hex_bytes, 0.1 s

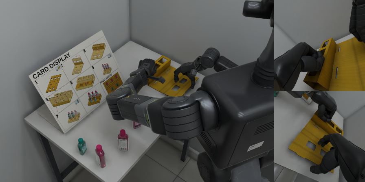R 239 1026 1064, 4 100 -3, -77 5 63, 75, tips 15 2 124, 23 92 126, 6 92 125, -10 40 66, -21 39 60. L 79 1036 1157, 15 87 47, -22 49 -84, 0, tips 34 -68 98, 21 -42 63, 6 -41 64, -10 -37 58, -22 -37 55. Base. Camera 1074, 0 71 70, 100 0 0

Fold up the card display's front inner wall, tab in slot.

7EA7EA80F7788077FF52980081A8007FF7EE8068057DE800800800800800800800800800800800800800FFF800800800800800800800800800800800800800800800800800800
